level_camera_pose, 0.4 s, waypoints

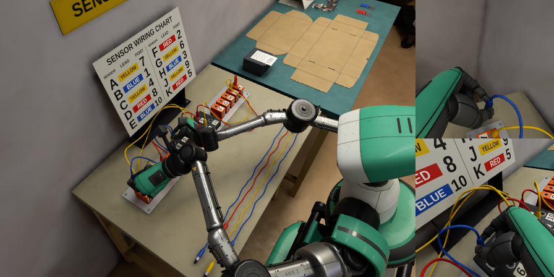R -114 859 711, -70 71 10, 15 0 99, 2, tips 16 35 124, 16 59 126, 7 45 62, -10 43 56, -22 42 51. L -207 757 454, -56 71 42, 60 -1 80, 2, tips 15 -35 124, 16 -58 126, 7 -45 62, -10 -43 56, -22 -42 51. Base. Camera 1805, 1 78 63, 100 -2 0
R471715428430571510515500599002t500500500i500500500m500500500r500500500l500500500 L448689364444571542560499580002t500500500i500500500m500500500r500500500l500500500 B500500500

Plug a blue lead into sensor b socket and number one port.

R471716428430571510515500599000t501510497i501489497l501499501 L448689364443571543559499581000t501490497i501511497m500500501l501501500
